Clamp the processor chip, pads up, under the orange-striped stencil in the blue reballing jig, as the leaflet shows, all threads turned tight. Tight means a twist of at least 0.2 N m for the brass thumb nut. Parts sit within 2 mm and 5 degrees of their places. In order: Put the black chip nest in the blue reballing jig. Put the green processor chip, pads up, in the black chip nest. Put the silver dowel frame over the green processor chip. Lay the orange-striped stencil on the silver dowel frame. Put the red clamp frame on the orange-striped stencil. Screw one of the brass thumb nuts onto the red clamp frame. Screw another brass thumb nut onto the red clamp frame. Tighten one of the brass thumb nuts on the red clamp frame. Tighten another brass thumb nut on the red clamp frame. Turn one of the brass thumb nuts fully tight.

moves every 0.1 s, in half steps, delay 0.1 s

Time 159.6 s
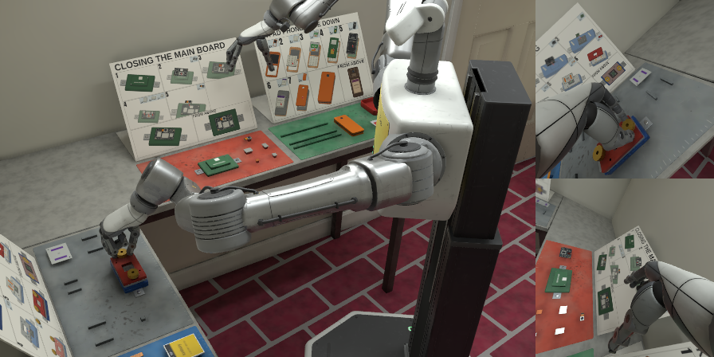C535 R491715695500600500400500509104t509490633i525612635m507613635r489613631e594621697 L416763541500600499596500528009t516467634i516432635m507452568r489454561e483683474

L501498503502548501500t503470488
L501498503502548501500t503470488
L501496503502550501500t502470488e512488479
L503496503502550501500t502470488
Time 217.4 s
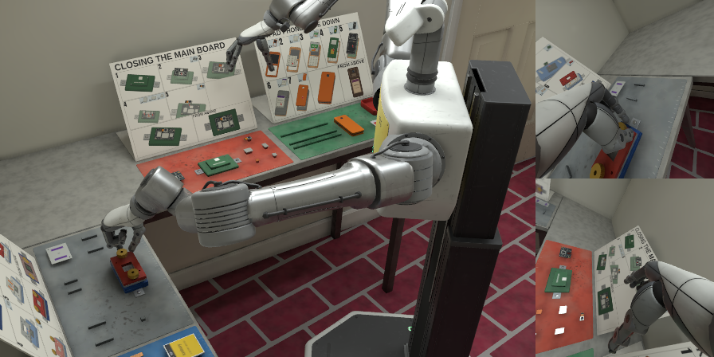C535 R491715696500600500400500509104t509490633i525612635m507613635r489613631e594621697 L417763545500600501599500488024t514477633i517420636m507454575r489456569e485677470

Li499492500m500499505
Lt500501501i500499500
Li500502499m500500503
Lt500498500
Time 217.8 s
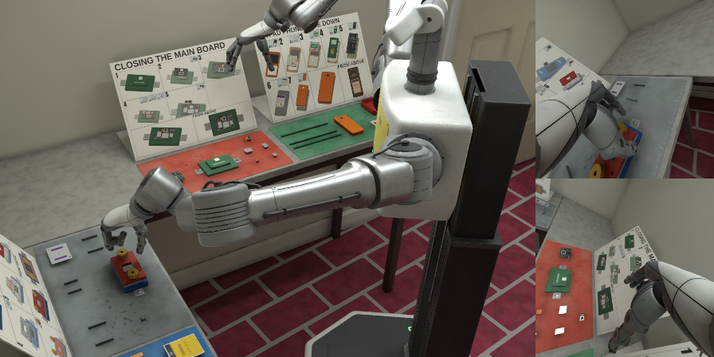C535 R491715696500600500400500509104t509490633i525612635m507613635r489613631e594621697 L417763546500600501599500488034t513484634i516414636m507453580r489457571e484677471

Li500502499
Li500501500
Lt500499500
hold
Li500501500
hold
Lt500499501
hold
Lt500499500
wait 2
L500498487498492499500
L496498474498484499500
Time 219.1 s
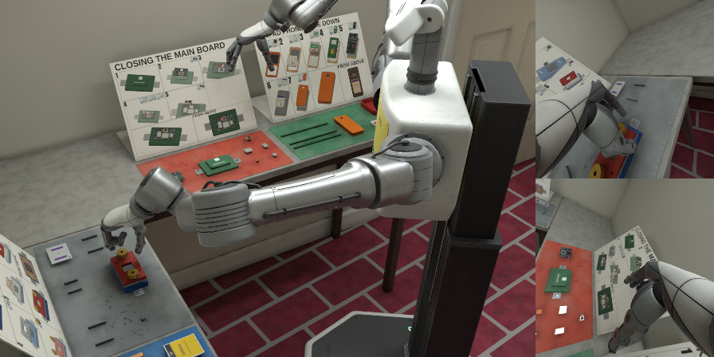C535 R491715696500600500400500509104t509490633i525612635m507613635r489613631e594621697 L417764545500600501599500489031t513482634i516416636m507453580r489457571e484677471

L495498473498476499500
L497500479498472499500
L499498484498470499500
L499498484498472499500t500499500i500502500
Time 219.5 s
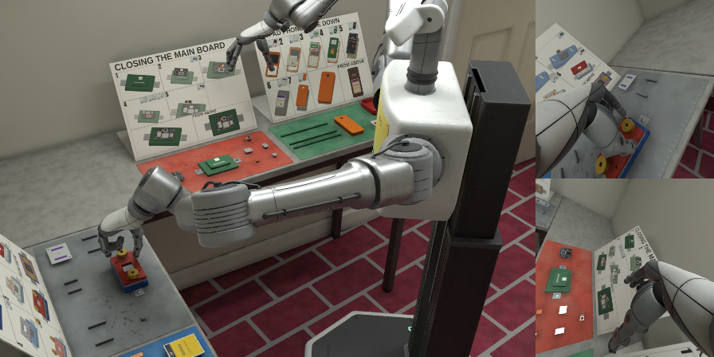C535 R491715696500600500400500509104t509490633i525612635m507613635r489613631e594621697 L416764541501600500600499506031t513482634i516416636m507453580r489457571e484678471

L499496488497478501500t501496500i500506499
L500498491499486502500e495498511
Lt501496500i500505500
L502498496500498500500t501497500i500504500
